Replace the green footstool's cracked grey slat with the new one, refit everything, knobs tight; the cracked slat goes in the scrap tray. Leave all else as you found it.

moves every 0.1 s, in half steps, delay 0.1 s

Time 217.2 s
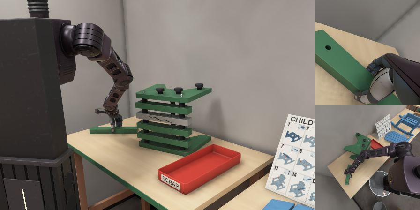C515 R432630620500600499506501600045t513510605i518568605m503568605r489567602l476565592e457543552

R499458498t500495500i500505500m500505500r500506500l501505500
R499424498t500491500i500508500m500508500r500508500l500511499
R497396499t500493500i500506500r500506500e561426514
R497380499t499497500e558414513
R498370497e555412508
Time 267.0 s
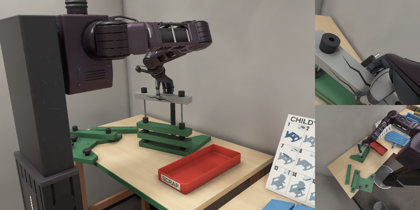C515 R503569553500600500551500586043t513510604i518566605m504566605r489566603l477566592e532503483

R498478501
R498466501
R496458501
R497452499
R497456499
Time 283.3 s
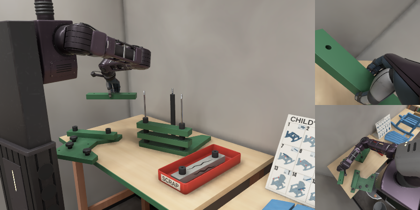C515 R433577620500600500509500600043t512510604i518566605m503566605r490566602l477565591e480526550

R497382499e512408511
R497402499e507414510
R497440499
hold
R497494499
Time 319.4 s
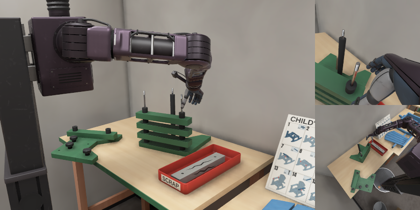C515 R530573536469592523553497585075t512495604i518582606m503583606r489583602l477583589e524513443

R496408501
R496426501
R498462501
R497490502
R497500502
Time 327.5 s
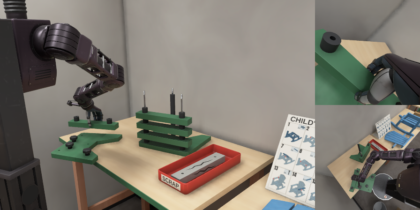C515 R411610590500600500530500595043t513510604i518566605m503566605r489566602l477566592e453540528

R536410485500504500500e556448493
R539402483500504500500e555430498
R539396483500506500500e551404503
R541398481e542386505
R541396481499506498500e534372500
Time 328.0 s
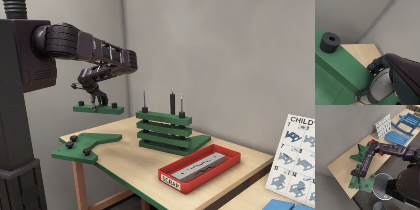C515 R420587586500600501534499594043t513510605i518566605m503566605r489566602l477566592e467524528

R541398481499506498500
R544400479500506500500
R552404476498506501500t498518497r501498500e532392466
R565416472498506501500e536396453
R578430468499506498500e546428436
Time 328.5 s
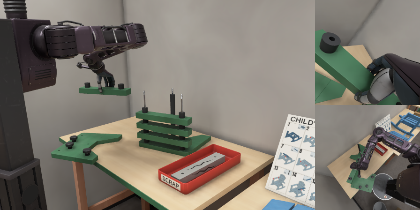C515 R432563581500600500538500593043t513510605i518566605m503566605r489566602l477565592e477497523

R587454464500506500500e557470424
R596472460500506500500e555488421
R600486458500506500500e553496415
R598494456499506498500e551512411
R597498457e543518412
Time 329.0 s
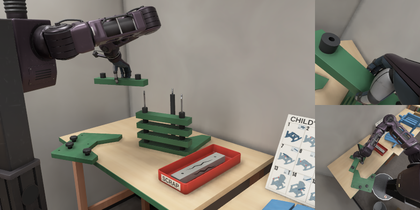C515 R456552572500600500543500590043t512510605i518566605m503566605r490566602l477566592e491488504

R600500458499504498500e538518411
R598502459500506500500e528514417
R594504459502506499500e521514422
R586504462501506497500e515514431
R580504464499504498500e511514439
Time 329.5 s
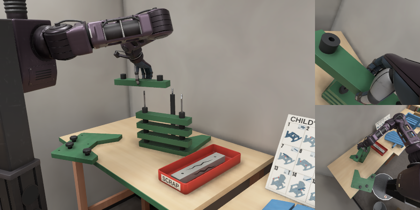C515 R481553562500600500547500588043t512510605i518566605m503566605r490566602l477566592e500492482

R570504468500504500500e508512445
R561504472
R550506477499504498500t500518498r500498500
R541510481
R524516488
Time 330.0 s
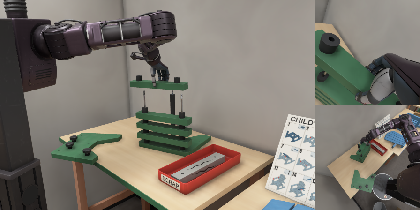C515 R499555555500600500550500587043t512510605i518566605m503566605r490567602l477566592e502495470

R511518495
R499512498
hold
hold
R497496499
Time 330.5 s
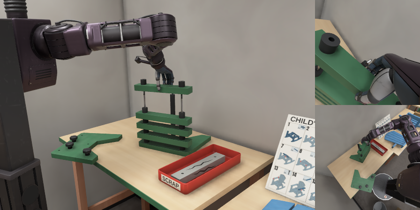C515 R503559553501600500550500587043t512510605i518566605m503566605r490567602l477566592e502497468

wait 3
R496496501
hold
hold
Rt501518497m501495498l500498500
hold
hold
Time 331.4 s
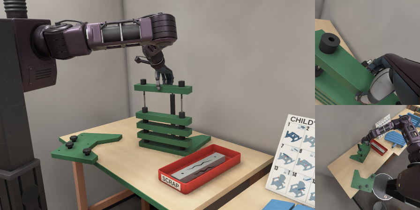C515 R503558553501600500550500587043t512510605i518566605m503566605r490567602l477566592e502497468

R497496499501500502500
R496496501501502504500
R497498499499504503500
R497504499
R497508499
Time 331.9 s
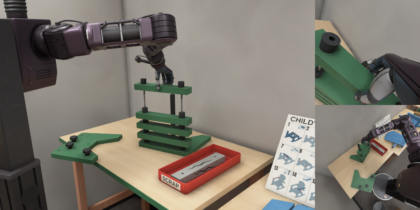C515 R503558553499600500551501586043t513510605i518566605m504566605r490566602l477565592e502497469

R497510499
R497508499
R497508499
R497508499
R497510499
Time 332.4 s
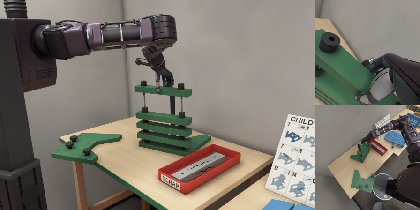C515 R503561553499600500552501586043t513510605i518566605m504566605r490566602l477565592e502498469

R497510499
R496510498
R497508499
R497508499
R497506499
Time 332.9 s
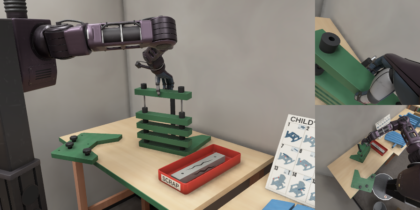C515 R503565553499600500551501586043t513510605i518566605m504566605r490566602l477565592e502499470

hold
hold
Rt499518497i500491499m499495499r499498500l501498500
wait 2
R497498499500498500500
R498500501
R497502499497498499500
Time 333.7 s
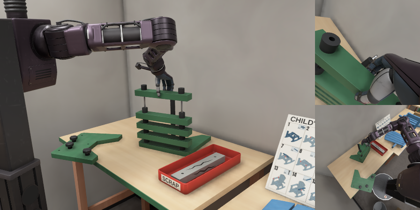C515 R503566553499600500551501586043t512510605i518566605m503566605r489566602l477565592e502499470

R497504499
R497506499500500500500
R496506501
hold
hold
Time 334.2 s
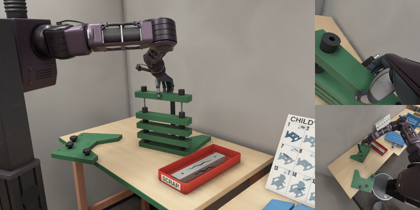C515 R503568554499600499550502586043t512510605i518566605m503566605r489566602l477565592e502500471

hold
R497508499
R497522499e499500506
R497534499
R497536499
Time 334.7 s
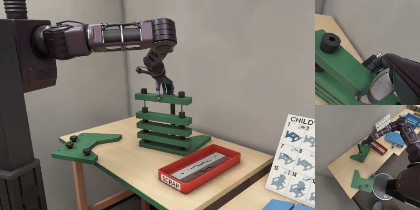C515 R503571554499600499550501586043t512510605i518566605m503566605r489566602l477565592e502500472

R496536498t498518497m501495499r501497499l499498500
R497532499
R497524499
R497518499
R497508499
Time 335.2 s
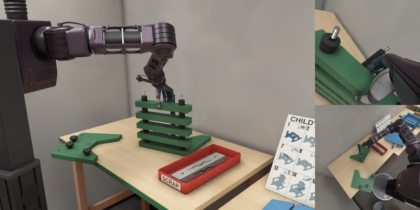C515 R503580554499600499550502586043t512510605i518566605m503566605r489566602l476565591e502504475

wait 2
Rt499514498i500493499m500496499r500499500l501498500
Rt499505500i500498500m500499500l500499500
R497494499t500499500i500501500m500501500r500501500l500501500
R497490499t500497500i500503500m500503500r500503500l500503500
R496466498t500496500i500505500m500505500r500506500l500505500
R498442497t500492499i500510500m500509500r500510500l500511499
